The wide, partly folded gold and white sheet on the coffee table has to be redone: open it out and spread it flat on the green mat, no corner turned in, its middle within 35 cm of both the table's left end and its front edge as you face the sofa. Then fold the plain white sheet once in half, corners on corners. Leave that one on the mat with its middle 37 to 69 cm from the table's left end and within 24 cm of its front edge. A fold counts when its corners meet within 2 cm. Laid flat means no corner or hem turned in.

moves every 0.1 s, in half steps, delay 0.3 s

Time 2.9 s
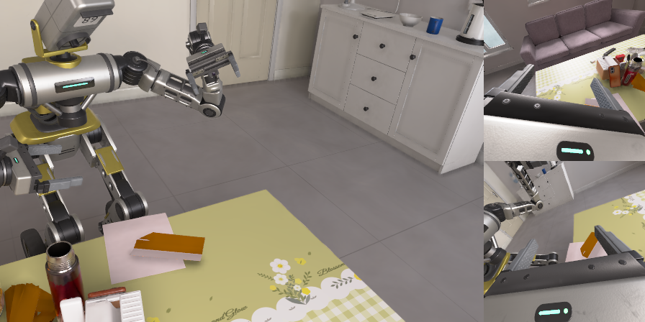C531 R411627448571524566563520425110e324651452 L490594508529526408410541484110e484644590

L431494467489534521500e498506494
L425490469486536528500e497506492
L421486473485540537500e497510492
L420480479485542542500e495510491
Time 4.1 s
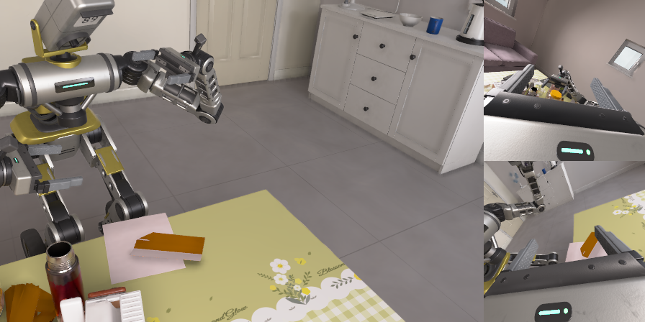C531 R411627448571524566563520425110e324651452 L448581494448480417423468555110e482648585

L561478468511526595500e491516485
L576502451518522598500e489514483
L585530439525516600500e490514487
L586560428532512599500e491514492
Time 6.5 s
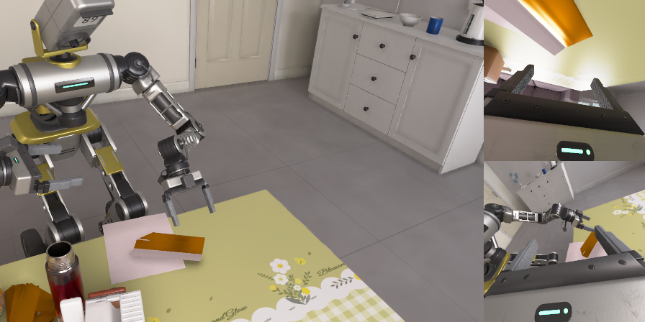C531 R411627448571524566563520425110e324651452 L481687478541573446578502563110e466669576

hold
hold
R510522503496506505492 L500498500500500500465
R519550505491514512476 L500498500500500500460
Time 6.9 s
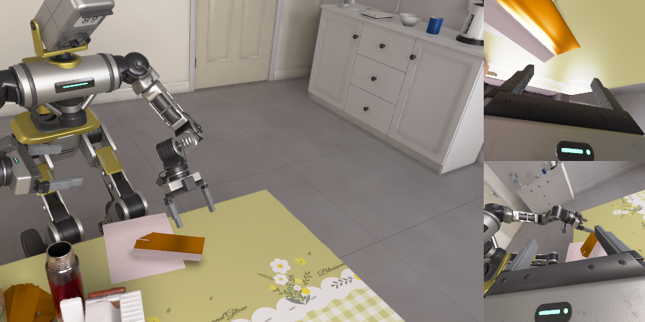C531 R411627448571524566563520425110e324651452 L482690482544577453572500569110e465670576

R528574506485520517500 L500498500500500500460
R533590507483526521485 L499502498500500500460e504494499
R535596509483528521500 L499510496500500500470
R535598509482528522484 L499520493
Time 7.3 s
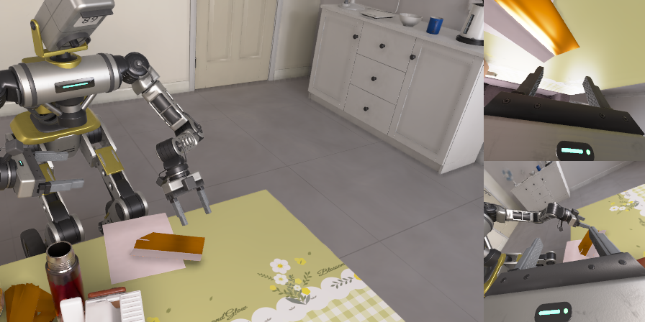C531 R413633449573529562558521422086e322652452 L482690482544577453572500569070e465670576

R535598509482528522500 L496540488
R533596507482530522485 L496554485
R533596507483530524500 L496556485
R533596507482528522484e523524513 L495548486
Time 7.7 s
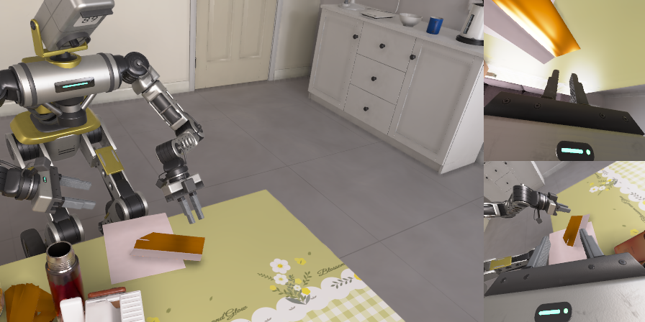C531 R421653451577548542538517409055e318655455 L482692481544577453572500569022e465669576

R531596504480528523500e532530515 L495528491
R528594501482528522500 L499508498
R525580493488520514500
R522568486495510506500
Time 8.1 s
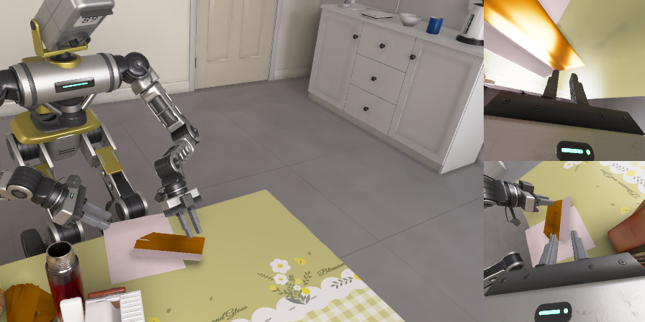C531 R428675452574565517515509402024e320659458 L481704478544577454572500569022e462672575

R518560478497502502500 L500500500
R514556476498500501497
R513548477500500500497
R511540481500500500500
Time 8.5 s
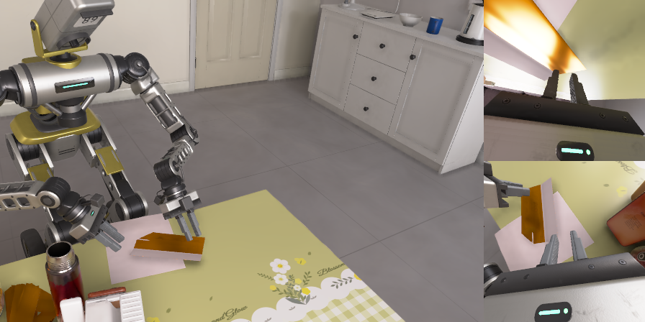C531 R434693451567574500500501400024e327665461 L480705478544577453572500569022e461673575

R506524488
hold
hold
hold
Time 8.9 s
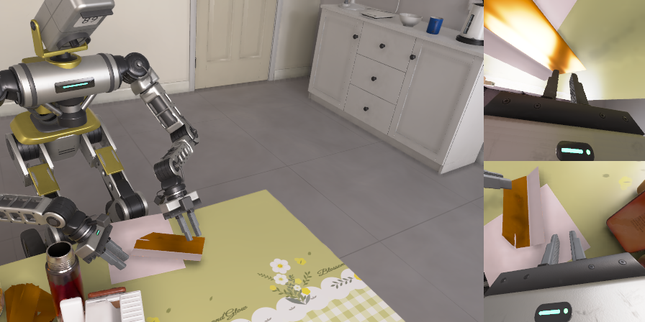C531 R437704447567574500500500400021e330667463 L480705478544577453572500569022e461673575

R500502500 L500502500
R500506500 L500508500
R500510500 L500512500
R500512500 L500512500
R500510500 L500510500
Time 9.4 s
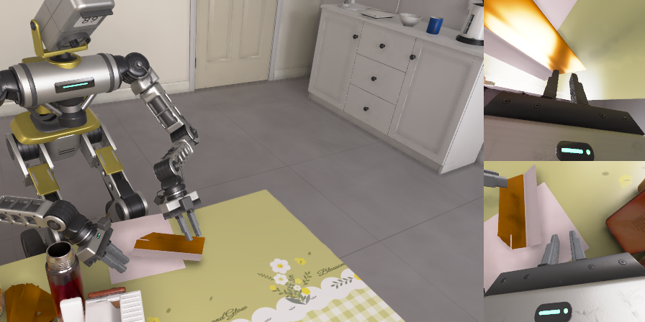C531 R437705446567574500500500400021e330667463 L480705478544577453572500569022e461673575

R500510500 L500510500
R500510500 L500510500
R500510500 L500510500
R500510500 L500510500
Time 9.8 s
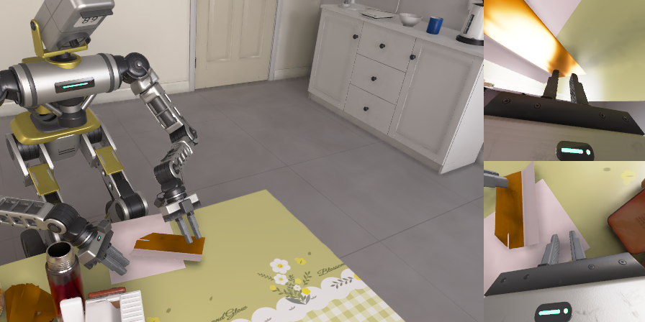C531 R437707446567574500500500400021e330668464 L480708478544577453572500569022e461673575

R500514500 L500514500
R500502500500500500500 L500502500
hold
hold
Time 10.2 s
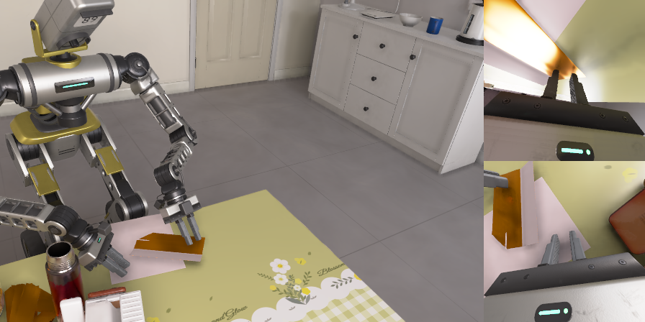C531 R437709446567574500500500400021e331668464 L480709478545576453572500569022e460674575

hold
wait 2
R499508498501500502500 L501504502
R499512498 L502506503
R497514500 L515506513502510499500
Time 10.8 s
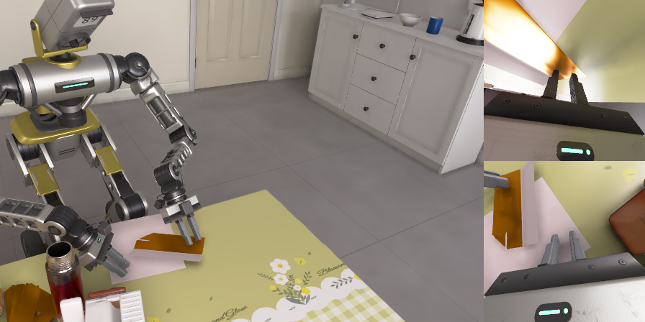C531 R437709446568574500500500400021e330668464 L480709478544576453572500569022e460674575

L530506522503520500500
L541506526501526502500
L542506525501530502500
L538506516503534500500
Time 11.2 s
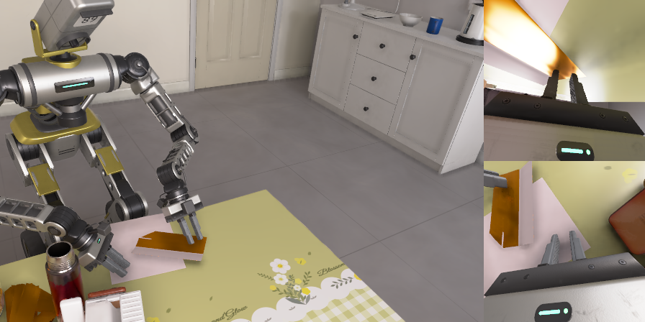C531 R438709446568573500500500400021e330668464 L483709479542576451576500565022e461673577

L532506505502536499500
L527506499500538500500
L528508496503538500500
L528508494503536500500
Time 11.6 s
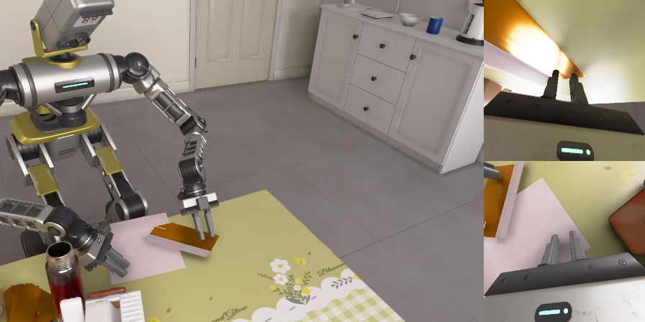C531 R438709446568573500500500400021e330668464 L490709483529577443589500546022e469668586

L528508494503536500500
L528508494502536499500
L528508494500536500500
L526508495501538502500
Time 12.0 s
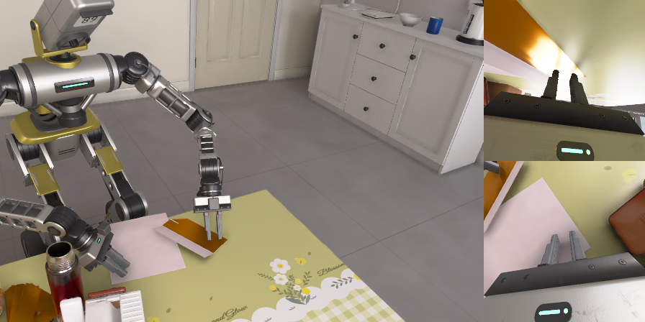C531 R438709446568573500500500400021e330668464 L496709482512577437598500519022e474661587

L526508495502538499500
L526508495502536499500
L524506494502534499500
L516506498502522499500
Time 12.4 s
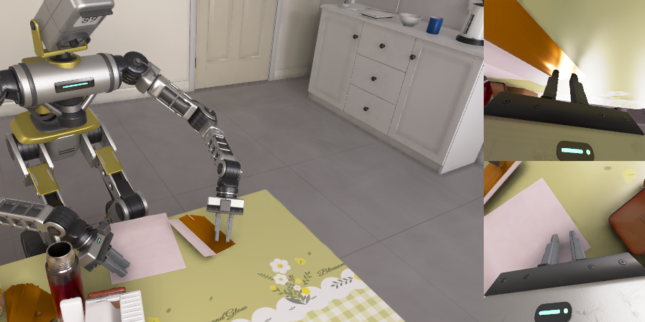C531 R438709446568573500500500400021e330668464 L502709480494577436600500492022e477657582

hold
hold
hold
R502490503 L498490501504512495500
